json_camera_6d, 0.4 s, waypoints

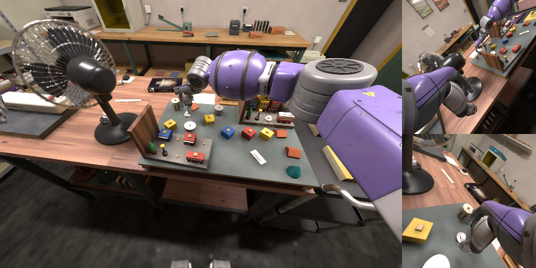R -64 -118 599, -1 65 76, -47 -68 57, 42, tips 16 18 124, 24 75 125, 7 75 125, -10 40 66. L -431 -21 262, 0 66 75, -49 66 -58, 29, tips 15 -24 124, 24 -68 125, 6 -70 125, -10 -40 66. Base. Head 0 49. Camera 465, 0 -66 -75
{"right": {"position": [-0.064, -0.118, 0.599], "rotation": [-0.882, 0.355, -0.311, -0.472, -0.676, 0.566], "gripper": 0.042, "thumb": [0.016, 0.018, 0.124], "index": [0.024, 0.075, 0.125], "middle": [0.007, 0.075, 0.125], "ring": [-0.010, 0.040, 0.066]}, "left": {"position": [-0.431, -0.021, 0.262], "rotation": [0.874, 0.366, -0.319, -0.486, 0.657, -0.577], "gripper": 0.029, "thumb": [0.015, -0.024, 0.124], "index": [0.024, -0.068, 0.125], "middle": [0.006, -0.070, 0.125], "ring": [-0.010, -0.040, 0.066]}, "base": [0.000, 0.000, 0.000], "head": [-0.002, 0.849]}

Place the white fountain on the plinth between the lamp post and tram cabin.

{"right": {"position": [-0.064, -0.099, 0.620], "rotation": [-0.882, 0.351, -0.315, -0.471, -0.679, 0.563], "gripper": 0.042, "thumb": [0.015, 0.019, 0.124], "index": [0.024, 0.075, 0.125], "middle": [0.007, 0.075, 0.125], "ring": [-0.010, 0.040, 0.066]}, "left": {"position": [-0.431, -0.021, 0.262], "rotation": [0.874, 0.366, -0.319, -0.486, 0.657, -0.577], "gripper": 0.029, "thumb": [0.015, -0.024, 0.124], "index": [0.024, -0.069, 0.125], "middle": [0.006, -0.070, 0.125], "ring": [-0.010, -0.040, 0.066]}, "base": [0.000, 0.000, 0.000], "head": [-0.002, 0.848]}
